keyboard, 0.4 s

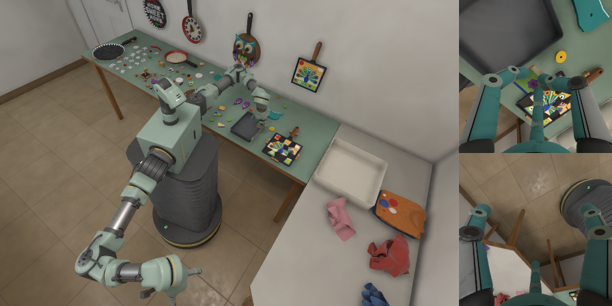R -136 923 105, 0 100 0, 3 0 100, 142, tips 0 -82 147, 71 41 147, -71 41 147. L 251 1004 998, 17 96 22, 59 -28 76, 23, tips 0 13 142, 23 -7 146, -22 -6 146. Base. Camera 1128, 4 80 60, 100 -5 0

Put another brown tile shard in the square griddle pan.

L> d64 s90 e1 x15
